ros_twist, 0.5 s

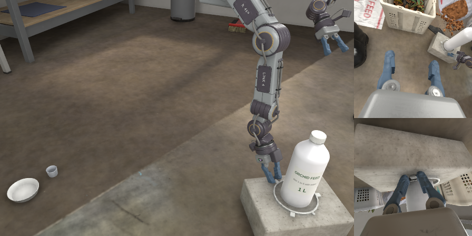R 372 -349 116, 53 -19 -83, 34 94 0, 16. L 388 82 423, 67 -41 -62, -52 -85 0, 72. Base. Camera 473 -1067 810, -46 67 -58, 82 58 1

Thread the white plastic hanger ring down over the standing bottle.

right_twist: {linear: {x: -0.014, y: 0.007, z: 0.016}, angular: {x: 0.00, y: 0.00, z: 0.00}}
right_gripper: {position: 0.021}
left_twist: {linear: {x: 0.000, y: 0.000, z: 0.000}, angular: {x: 0.00, y: 0.00, z: 0.00}}
left_gripper: {position: 0.072}
cmd_vel: {linear: {x: 0.000, y: 0.000}, angular: {z: 0.000}}
